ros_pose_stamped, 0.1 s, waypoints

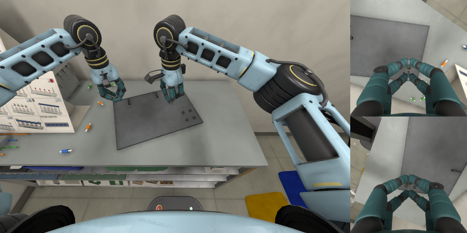R 488 13 220, 0 0 -100, 85 53 0, 0, tips 19 -7 130, 19 7 131, -19 5 130, -19 -4 130. L 495 239 219, 0 -1 -100, -45 89 -1, 0, tips 19 7 130, 19 -7 131, -19 -7 131, -19 7 131. Base. Head 0 52. Camera 130 2 554, 61 0 -79, 0 -100 0
right_pose: {position: {x: 0.4885, y: 0.0134, z: 0.2197}, orientation: {x: 0.486, y: 0.874, z: 0.001, w: 0.001}}
right_gripper: {position: 0.0000}
right_thumb: {thumb_x: 0.0187, thumb_y: -0.0068, thumb_z: 0.1296}
right_index: {index_x: 0.0186, index_y: 0.0068, index_z: 0.1308}
right_middle: {middle_x: -0.0186, middle_y: 0.0052, middle_z: 0.1297}
right_ring: {ring_x: -0.0186, ring_y: -0.0044, ring_z: 0.1299}
left_pose: {position: {x: 0.4950, y: 0.2386, z: 0.2192}, orientation: {x: 0.233, y: -0.973, z: 0.004, w: 0.001}}
left_gripper: {position: 0.0000}
left_thumb: {thumb_x: 0.0186, thumb_y: 0.0071, thumb_z: 0.1300}
left_index: {index_x: 0.0186, index_y: -0.0066, index_z: 0.1309}
left_middle: {middle_x: -0.0186, middle_y: -0.0069, middle_z: 0.1307}
left_ring: {ring_x: -0.0186, ring_y: 0.0067, ring_z: 0.1306}
base: {forward: 0.0000, left: 0.0000, turn_left: 0.000}
head: {pan: 0.000, tilt: 0.908}

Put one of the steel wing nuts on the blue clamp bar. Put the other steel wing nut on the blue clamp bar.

right_pose: {position: {x: 0.4887, y: 0.0110, z: 0.2195}, orientation: {x: 0.491, y: 0.871, z: 0.001, w: 0.001}}
right_thumb: {thumb_x: 0.0186, thumb_y: 0.0114, thumb_z: 0.1188}
right_index: {index_x: 0.0186, index_y: -0.0223, index_z: 0.1113}
right_middle: {middle_x: -0.0186, middle_y: -0.0218, middle_z: 0.1117}
right_ring: {ring_x: -0.0186, ring_y: 0.0233, ring_z: 0.1106}
left_pose: {position: {x: 0.4952, y: 0.2363, z: 0.2196}, orientation: {x: 0.226, y: -0.974, z: 0.004, w: 0.001}}
left_thumb: {thumb_x: 0.0186, thumb_y: -0.0109, thumb_z: 0.1200}
left_index: {index_x: 0.0186, index_y: 0.0227, index_z: 0.1113}
left_middle: {middle_x: -0.0186, middle_y: 0.0213, middle_z: 0.1113}
left_ring: {ring_x: -0.0186, ring_y: -0.0214, ring_z: 0.1112}
base: {forward: 0.0014, left: 0.0175, turn_left: 0.009}
head: {pan: 0.001, tilt: 0.902}
